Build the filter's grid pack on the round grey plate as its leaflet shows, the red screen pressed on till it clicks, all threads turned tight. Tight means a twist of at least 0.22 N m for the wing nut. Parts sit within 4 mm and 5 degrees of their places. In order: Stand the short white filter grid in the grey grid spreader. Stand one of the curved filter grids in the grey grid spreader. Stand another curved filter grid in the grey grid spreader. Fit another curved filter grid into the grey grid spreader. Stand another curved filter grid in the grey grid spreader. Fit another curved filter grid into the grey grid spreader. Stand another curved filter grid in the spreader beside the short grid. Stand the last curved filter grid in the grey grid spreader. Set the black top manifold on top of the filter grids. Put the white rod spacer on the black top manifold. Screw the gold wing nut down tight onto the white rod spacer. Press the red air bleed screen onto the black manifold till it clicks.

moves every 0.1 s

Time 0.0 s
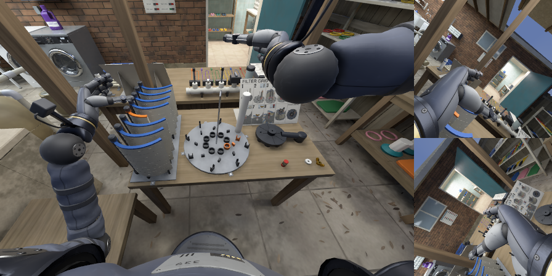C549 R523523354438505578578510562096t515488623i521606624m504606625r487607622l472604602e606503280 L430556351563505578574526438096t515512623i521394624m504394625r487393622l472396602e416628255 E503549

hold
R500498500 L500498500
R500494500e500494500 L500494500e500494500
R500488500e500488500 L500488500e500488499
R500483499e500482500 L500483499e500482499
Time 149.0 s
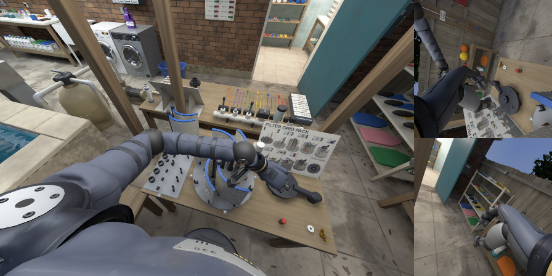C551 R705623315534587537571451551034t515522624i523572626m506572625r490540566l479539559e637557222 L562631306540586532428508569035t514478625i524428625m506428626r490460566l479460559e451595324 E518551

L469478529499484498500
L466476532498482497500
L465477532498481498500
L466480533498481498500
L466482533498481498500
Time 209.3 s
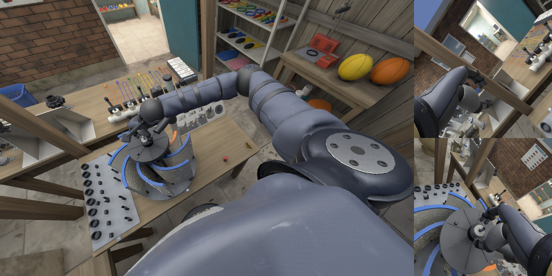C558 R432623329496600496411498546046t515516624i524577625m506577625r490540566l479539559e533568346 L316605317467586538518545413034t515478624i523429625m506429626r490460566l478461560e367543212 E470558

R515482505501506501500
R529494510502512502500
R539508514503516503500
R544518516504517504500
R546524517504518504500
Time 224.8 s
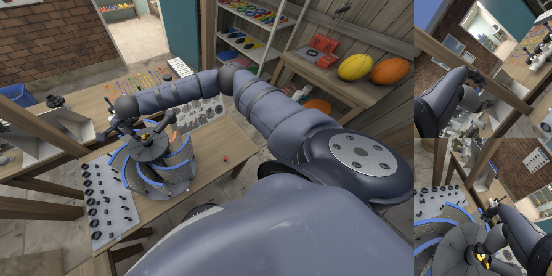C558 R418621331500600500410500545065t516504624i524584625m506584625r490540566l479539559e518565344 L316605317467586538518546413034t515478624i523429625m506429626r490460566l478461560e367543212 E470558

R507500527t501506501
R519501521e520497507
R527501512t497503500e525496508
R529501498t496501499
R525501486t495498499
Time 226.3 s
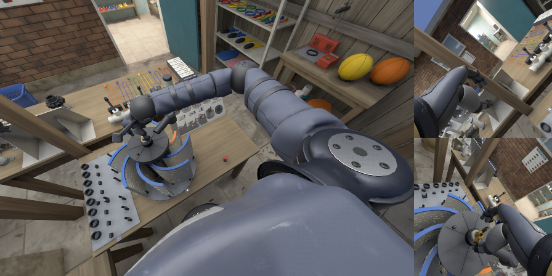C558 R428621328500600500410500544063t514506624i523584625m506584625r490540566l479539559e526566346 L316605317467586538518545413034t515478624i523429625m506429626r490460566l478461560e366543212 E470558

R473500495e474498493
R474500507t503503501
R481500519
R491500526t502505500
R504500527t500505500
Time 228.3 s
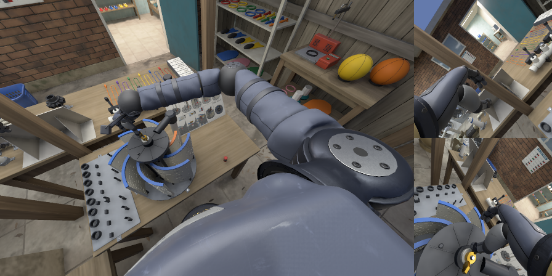C558 R419622337500600500411500545062t519507624i524584625m506584625r490540566l479539559e520565344 L316605317467586538518546413034t515478624i523429625m506429626r490460566l478461560e367543212 E470558

R528500508t496504500
R529501495
R522501482t496498500e516498504
R511501475t498496500e504500501
R496500475t499495500
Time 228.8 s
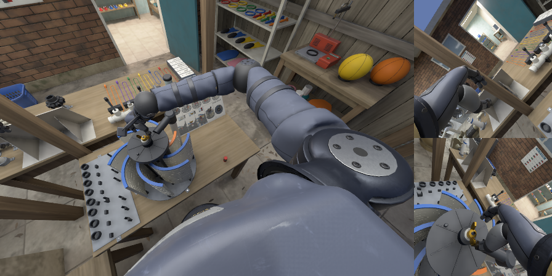C558 R430622333499600500411499545057t513512624i524584625m506584625r490540566l479539559e529565347 L316605317467586538518545413034t515478624i523429625m506429626r490460566l478461560e366543211 E470558

R485500479
R481500487t502497500
R484500494
R491499497t506501500
Rt508505501
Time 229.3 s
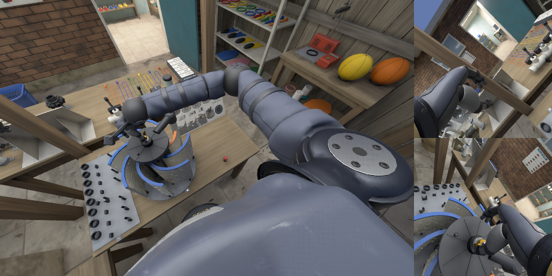C558 R424622328500600500410500544067t509502623i524584625m506584625r490540566l479539559e522566344 L316605317467586538518545413034t515478624i523429625m506429626r490460566l478461560e366543211 E470558

Rt509507501
Rt510508501
R498500498500499500500t507503501i500495500m500495500
R504500496500492500500t505503501
R510501495500486500500t504503501i500495500m500495500
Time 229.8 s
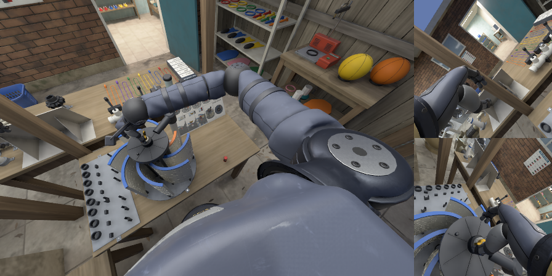C558 R425622327500600500408500540063t514502624i523580625m506581625r490540566l479539559e523566345 L316605317467586538518545413034t515478624i523429625m506429626r490460566l478461560e366543212 E470558

R516501499500484500500t502509500m500498499
R519501503500483500500t502530497i499487498m500488497r500500498l500500498e524491507
R515502508500482500500t504551486i498476494m500477492r500500497
R509502510500482500500t499500500i500502500m500501501r500500501l500500501
R503501506500483500500t498486502i501511502
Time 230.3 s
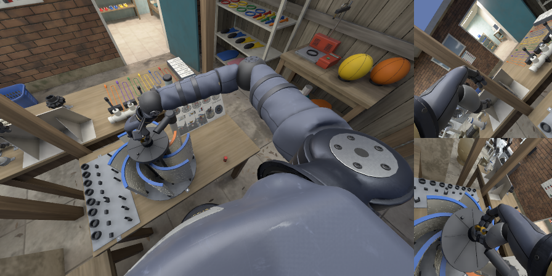C558 R432623328500600500400500508016t519533621i522563622m506564621r490540564l479539558e532563348 L316605317467586538518546413034t515478624i523429625m506429626r490460566l478461560e366543212 E470558

R499501503500485500500t495479503m500514504
R498502499499490500500t498492501m500505501
Rt500499500
hold
hold
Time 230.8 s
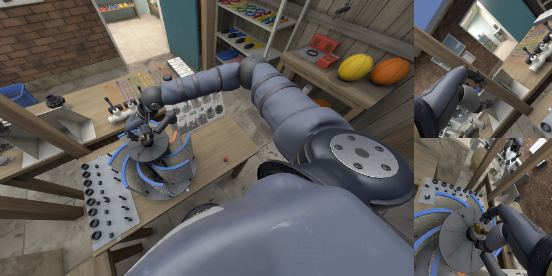C558 R432624329500600500400500493047t515515624i523577625m506578625r490540566l478539560e534562348 L316605317467586538518545413034t515478624i523429625m506429626r490460566l478461560e367543212 E470558

R501500500t500501500
hold
hold
R500501500
hold
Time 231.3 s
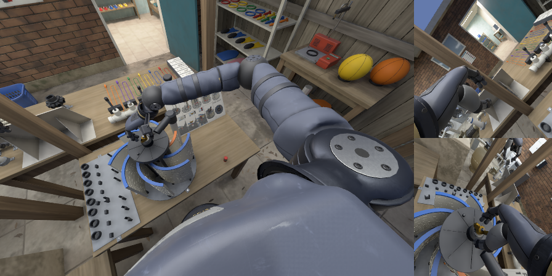C558 R432624329500600500400500494046t515516624i523577625m506578625r490540566l478539560e534563348 L316605317467586538518545413034t515478624i523429625m506429626r490460566l478461560e367543212 E470558

R500500500
hold
Rt500501500m500499500
Rt500509500i500491500m500491500
R500499500t500512500i500489500m500488500
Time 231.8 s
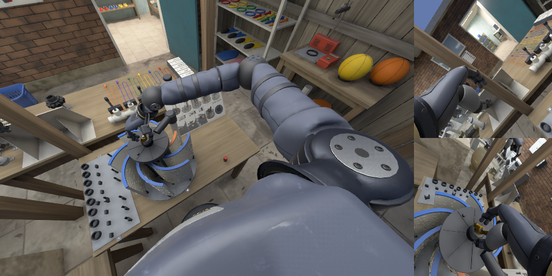C558 R432624329500600500400500494036t515521624i523572625m506573625r490540566l478539560e534563348 L316605317467586538518545413034t515478624i523429625m506429626r490460566l478461560e367543212 E470558

Rt500512500i500489500m500488500
Ri500493500m500496500
R501500500t501511497i499494499m500494498r500500499l500500499
Rt503526490i498488496m499488495r500500497l501500497
Rt505540479i498482492m499481490
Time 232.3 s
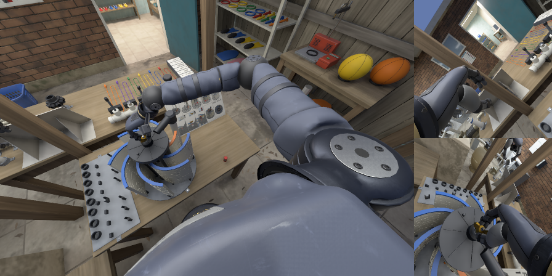C558 R432624329500600500400500494016t515532623i523561624m506563625r490540564l479539558e534563348 L316605317467586538518545413034t515478624i523429625m506429626r490460566l478461560e366543212 E470558

Rt506540478i498482492m499480489r500500497l501500497
R499500499t507541477i497479491m499478488r500500497l501500497
Rt507540478m500478489
R498500497500506500500r500500497l500500498
R499500496500513499500i496479491l500500498
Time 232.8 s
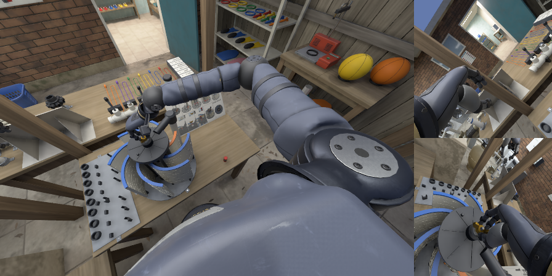C558 R432624329499600500400499500009t511534623i524561624m501555622r490540560l479539554e534563348 L316605317467586538518545413034t515478624i523429625m506429626r490460566l478461560e366543211 E470558

R499500497500523499500t511539477i496478490m503488493r500501497l500500498
R499500498500533499500
R499500499500539500500t514539478m503486493r500501498l500501498e487510496
R499500499500541500500
R499500499500542500500
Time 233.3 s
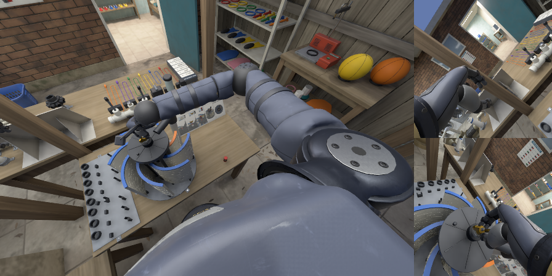C558 R432624329499600500419500558008t506535622i521560624m504557623r490541557l478540552e529567346 L316605317467586538518545413034t515478624i523429625m506429626r490460566l478461560e366543212 E470558

R499500499500542500500t519539478m501484491r500501499l500501499e468510489
R499500499500541499500
R500500499500541499500t522539477r500501499
R500500499500542499500
R500500498500541500500e466510481
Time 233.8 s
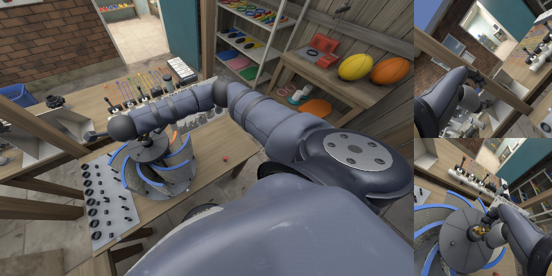C558 R432624329499600500479500598008t504535621i520558624m504558623r490542556l478541551e513573339 L316605317467586538518545413034t515478624i523429625m506429626r490460566l478461560e366543211 E470558

R499500497500528500500t525540477r499501500l500501500
R499500497500513499500
Ri500482492m501481490
hold
R499500497
hold
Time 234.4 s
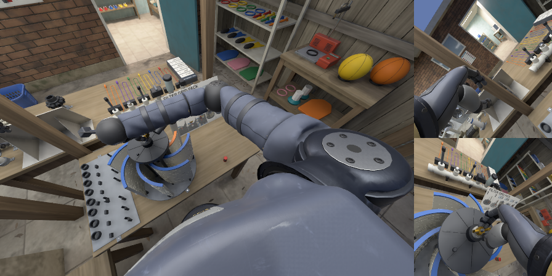C558 R432624329500600501496499600007t504536621i523557623m505559623r490543556l478542551e507575336 L316605317467586538518545413034t515478624i523429625m506429626r490460566l478461560e366543211 E470558

Rm500480489
hold
hold
R498500497499493500500t517525490i498489496m500487494
R498500497499484500500t503504499i500498499m500498499
R498500497500480500500t500499500i500501500m499501500
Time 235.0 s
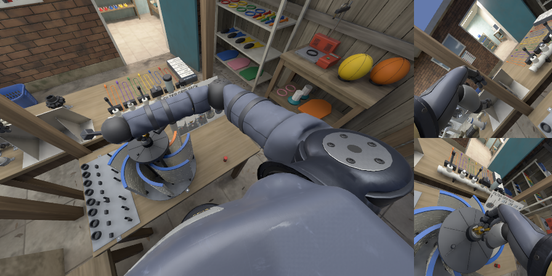C558 R432624329500600501481499598009t504535622i523559624m506559623r490543556l478542551e510574337 L316605317467586538518545413034t515478624i523429625m506429626r490460566l478461560e366543212 E470558

R498500498500480500500t499498499i500501499m499503500
R499500498500480500500t500497499i500502499m499504500
R500500499499482500500t503492501i500506501m500507501r500499501l500499501e516493509
R500499500499489500500t508482502i500517501m500518501r500499504l501498504
R501499501500496500500t509483503i500517502m501522502l500499503
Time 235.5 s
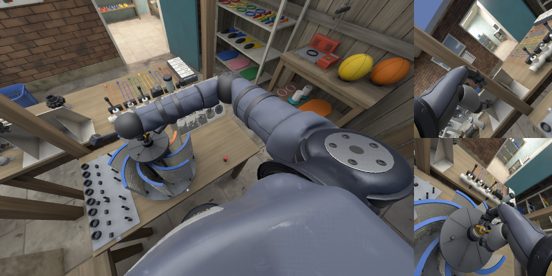C558 R432624329500600500454500589036t508521623i523571625m505573624r490542559l478541553e517571342 L316605317467586538518546413034t515478624i523429625m506429626r490460566l478461560e366543212 E470558

R500500500t507489502m501512501r500499507l501498505
Rt504496501m501502501l500500503
Rt503509500i500495500m500496500r500499505l501499505
Rt502516500i500488500m500488500
R501499500t501513500i500488500m500488500
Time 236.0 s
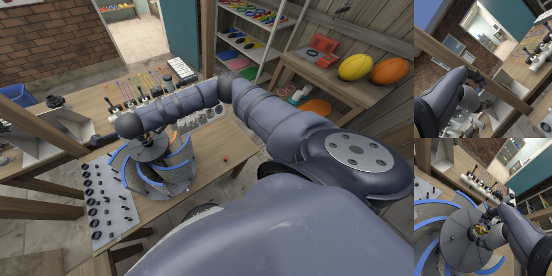C558 R432624329500600500454500589032t515525624i523570626m506574625r490540566l478539559e517571342 L316605317467586538518546413034t515478624i523429625m506429626r490460566l478461560e367543212 E470558

Rt500510500i500487500m500488500
R500500500t500502500i500494500m500489500
Rt500498500i500495500m500495500
Rt500499500i500499500
Rt501513496i499493497m500496497r500500499l500500499
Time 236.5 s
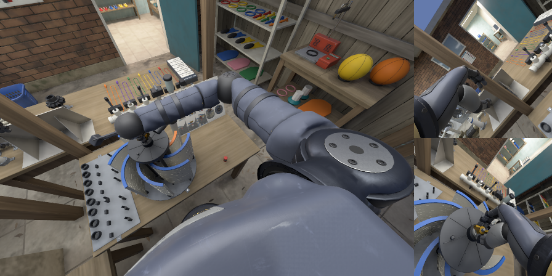C558 R432624329500600500454500589019t515528624i523561626m506563625r490540566l478539560e517571342 L316605317467586538518546413034t515478624i523429625m506429626r490460566l478461560e367543212 E470558

Rt504532488i498484494m499487494r500500497l501500497
Rt506544477i497478490m499479489
Rt506543476i496478490m499478488r500500497l501501497
R500500501500503500500t506543476m499476487r500500497l501500498
R500500501500510500500i492482491l500500498
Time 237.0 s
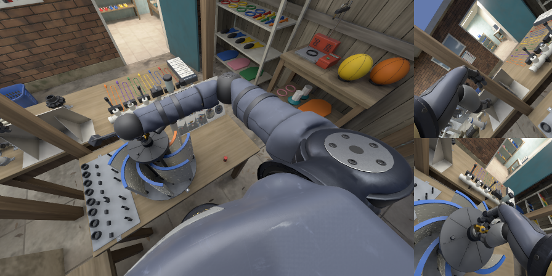C558 R432624329500600501457499590010t515533624i528552623m506563625r490540562l479540556e516571342 L316605317467586538518546413034t515478624i523429625m506429626r490460566l478461560e366543212 E470558

R500500501499519500500i491484492m498475486r500500497l500500498
R500501501499529500500i492488494m498474485l500500498
R501501501499535500500t509543475r500501497l500501498e473505485
R502501502499538500500e471495486
R504501503499538499500t514540477m496469483r500501498l500501498e471487487
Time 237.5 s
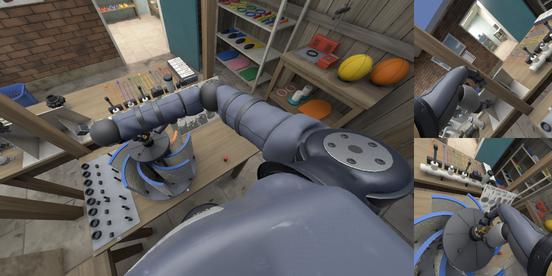C558 R432624329499600501506499600008t506535622i523549622m509567626r490541558l478540553e505573335 L316606317467586538519546413034t515478624i523429625m506429626r490460566l478461560e367543212 E470558

R505501502498538499500t518540477i498492496m496469483r500501498e473485487
R506501501498530500500e481493489
R506501500498516500500t524540476i499497498m495470484r500501499l500501499e493499495
R506501500
Rt526540476i499498499m497471485r500502499
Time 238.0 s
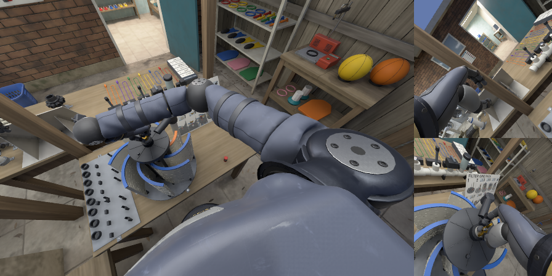C558 R431623329500600502545499589005t502537621i522546621m508568626r490542556l478542551e497569330 L316606317468587538519545413034t515478624i523429625m506429626r490460566l478461560e367543212 E470558

hold
Rt525540476m497468483
Rt522542475i498493497m497465481
hold
R507501501
Rt523543474m498462478
hold
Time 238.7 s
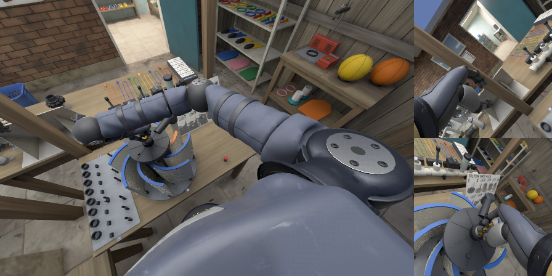C558 R431623329499600501544499590006t507537622i521547622m507568626r490543555l478542551e497569330 L316606317468587538519545413034t515478624i523429625m506429626r490460566l478461560e368543212 E470558

R508501501499499500500t513524491i499497499m498479491
R508501501499493499500t500500499i500499500m501500500
R507501501498489499500t500499500i500502500m501502500e508494508
R507501501499488500500t500498500i500503500m501503500e508488509
R507501501499488500500t500498500i500504500m500505500e508487509
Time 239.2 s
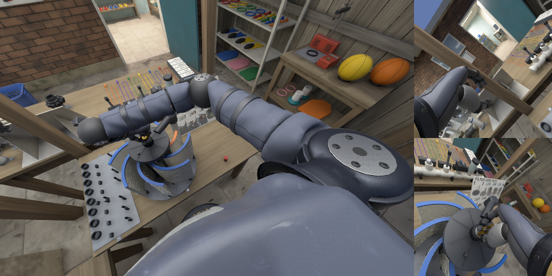C558 R431623329499600501533499594010t506533623i522547622m507569626r490543555l478542551e499566333 L316606317468587538519545413034t515478624i523429625m506429626r490460566l478461560e368543212 E470558

R507501501499487499500t503492500i501514502m500507500r500499502l500499501e510490509
R508501501500486499500t506482501i501528503m499513499r500496504l501497503
R508500502500484499500t507481501i501536503m499512499r500499505l500499504
R504500501499482500500t505489501i501531500m499506499r500499503l501499503
R501500500499481500500i501509501m500498500r500500506l501499505
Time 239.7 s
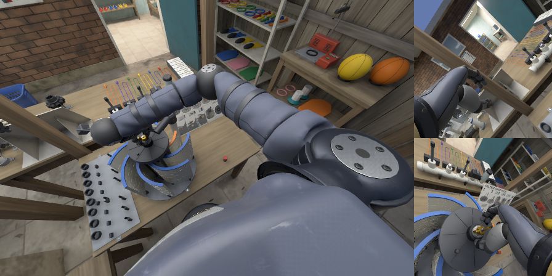C558 R432624329500600500504500600054t513514624i523583624m506584625r490541560l478540554e503562337 L316605317467586538518546413034t515478624i523429625m506429626r490460566l478461560e366543212 E470558

R499500499500481500500i501497501m500496500
R498500499500482500500i500492501r500500504l500500504 L498501499
R499500499500482500500
R501499500500482500500
R502499501500486501500t501500500 L502499501
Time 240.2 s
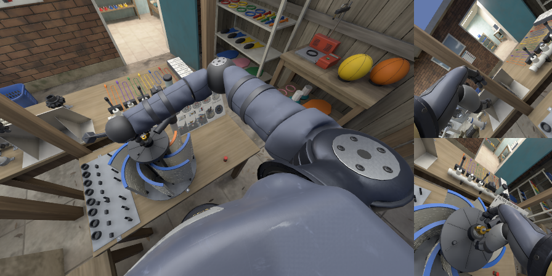C558 R432624329500600500470500595051t514514624i523579625m506580625r490541565l478539559e511560341 L316605317467586538518546413034t515478624i523429625m506429626r490460566l478461560e367543212 E470558

hold
hold
hold
hold
hold
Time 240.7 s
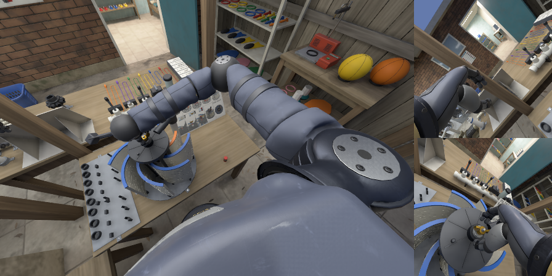C558 R432624329500600500464500593051t515514624i523579625m506580625r490541565l478539560e513560342 L316606317467586538518545413034t515478624i523429625m506429626r490460566l478461560e367543212 E470558

R501490500t500505500i500498500m500497499
R502481501t501520497i499490499m500490498r500500498l501500498
R509478506500502500500t500508500i500496500m500496500r500499500l501500500
R518482512500504500500t500496501i500501500m500501501
R530497518500506500500r500500502l500500501
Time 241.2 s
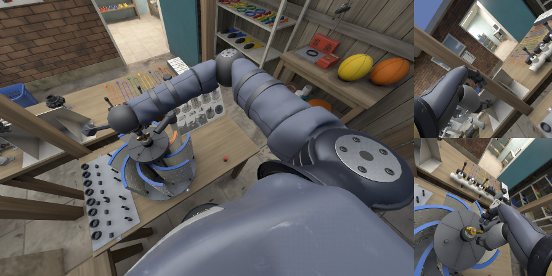C558 R436616332499600500467499594036t515523624i523574625m506575625r490540565l479539559e517556344 L316606317467586538518546413034t515478624i523429625m506429626r490460566l478461560e367543212 E470558

R539513523500508500500
R544522523500509499500m500501500e537509509
R544524521500509500500e537507507
R543526517500509500500e537509505
R542527514500509500500e535512502
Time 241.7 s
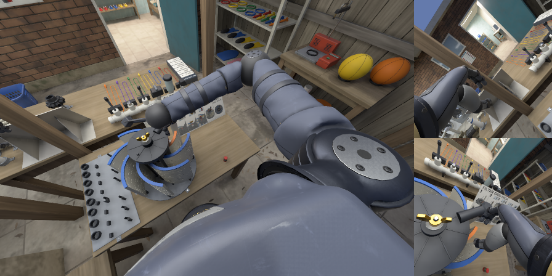C558 R458626343499600500483499598045t515517625i523577625m506577625r490540566l479539560e536560348 L316605317467586538518545413034t515478624i523429625m506429626r490460566l478461560e366543212 E470558

R542528511500509499500e532513500
R543529510500509499500e532511499
R543530508500509500500
R543531506500509500500
R543532503500509500500
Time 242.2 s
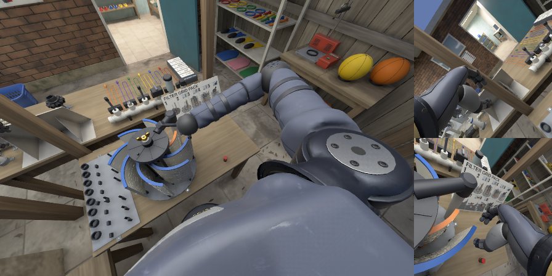C558 R481642348500600500499500600045t515517625i523577625m506577625r490540566l479539560e554567347 L316605317467586538518545413034t515478624i523429625m506429626r490460566l478461560e366543212 E470558

R542532502500509500500e528511493
R541532500500508500500e526510492
R541533499500508500500e525511491
R540534497500508500500e523512490
R540534496500508500500e522511490
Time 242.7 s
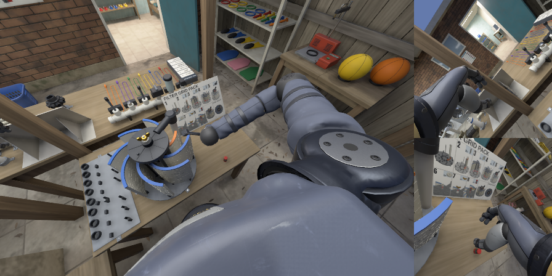C558 R503660348500600500515500599045t515517625i523577625m506577625r490540566l479539560e568574343 L316605317467586538518545413034t515478624i523429625m506429626r490460566l478461560e366543212 E470558

R539534493500508500500
R539535491500508500500
R538536489500507500500
R535536489500507500500e509514490
R527539491500506500500e501516492
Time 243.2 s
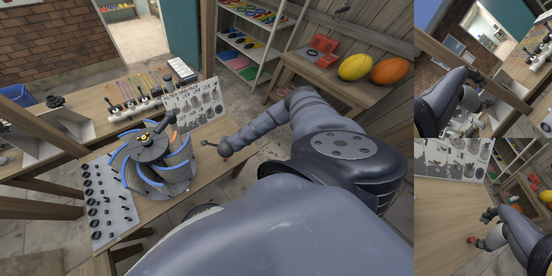C558 R524679343499600500529500596045t515517625i523577625m506577625r490540566l479539560e577581337 L316605317467586538518546413034t515478624i523429625m506429626r490460566l478461560e366543212 E470558

R518541494500504500500e494520493
R509534496
R502524499
R500512500
hold
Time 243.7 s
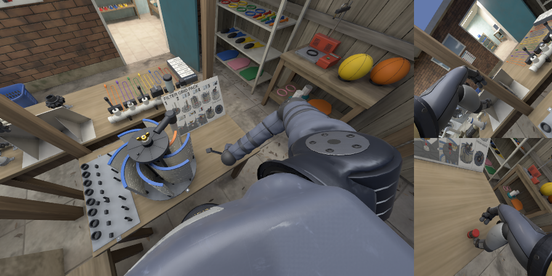C558 R529695341499600500532500595045t515517625i523577625m506577625r490540566l479539560e574589334 L316605317467586538518545413034t515478624i523429625m506429626r490460566l478461560e367543212 E470558

R500500500
hold
hold
hold
R501507499500500499500t500506500i500496500m500495500
R502515499
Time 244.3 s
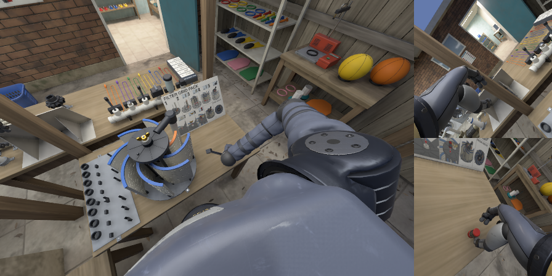C558 R529696341500600500532500595043t515518625i523576625m506576625r490540566l479539560e573590334 L316605317467586538518545413034t515478624i523429625m506429626r490460566l478461560e366543212 E470558

R502521499t500506500i500496500m500495500
R501522500t500505500i500496500m500495500e496516490
R500518500t500505500i500496500m500495500e497514491
R500512499t500505500i500496500m500495500
R500506500t500505500i500496500m500495500
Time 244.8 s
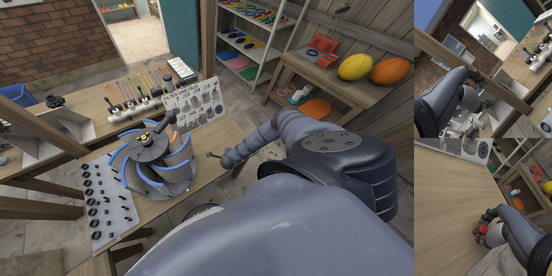C558 R529706341500600500532500595025t516527625i523569625m506567625r490540566l479539560e571596330 L316605317467586538518545413034t515478624i523429625m506429626r490460566l478461560e366543212 E470558

R500503500t500505500i501496500m500495500
Rt499505500i501496500m500495500
Rt499505500i500496500m500495500
Rt500501499i500496500m500499499
Rt500500499i500496500m500500499
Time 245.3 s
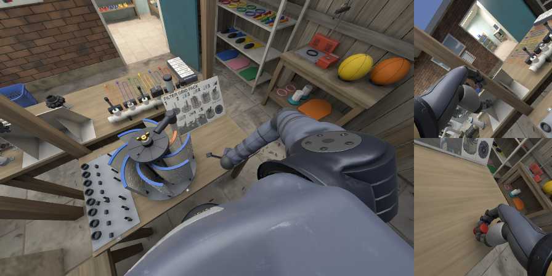C558 R529706341500600500532500595017t515531625i524563625m506563626r490540566l479539560e570597330 L316605317467586538518546413034t515478624i523429625m506429626r490460566l478461560e366543212 E470558

Ri500495500
Rt501510498i499498499m500495499r500500499
R500498500t502525492i498492497m499489496r500500497l500500498
R500489500t503531488i498489495m499486494
R500478500t503528489r500500497l501500497
